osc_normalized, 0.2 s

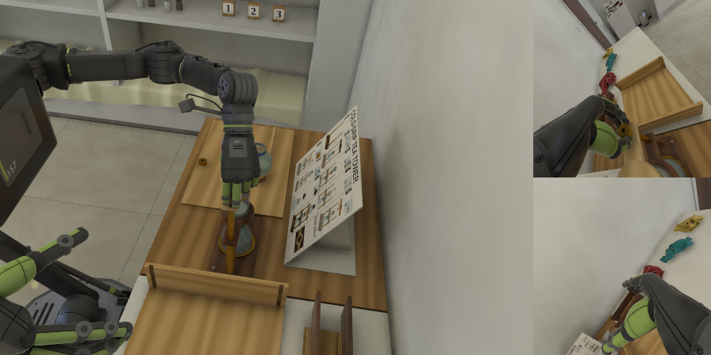R 443 -416 1306, 70 65 -29, 57 -75 -33, 96, tips 15 -12 123, 21 106 124, 4 106 125, -13 107 122, -28 104 102. L 549 -43 1073, 0 1 -100, -13 99 1, 19, tips 16 -29 124, 24 -63 125, 6 -64 125, -10 -42 56, -22 -42 51. Base. Camera 607 -656 1699, 2 73 -68, 100 4 7

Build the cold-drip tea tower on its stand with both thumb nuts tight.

[0.001, -0.004, -0.001, 0.000, 0.000, 0.000, -1.00, 0.000, 0.000, 0.000, 0.000, 0.000, 0.000, 0.000, 0.000, 0.000, 0.000, 0.000, 0.000, 0.000, 0.000, 0.000, -0.001, 0.004, -0.001, -0.017, 0.010, -0.371, 0.89, -0.004, 0.074, 0.025, 0.010, -0.046, 0.017, 0.001, -0.038, 0.017, 0.000, 0.000, 0.000, 0.000, 0.000, 0.000, 0.000, 0.000, 0.000]
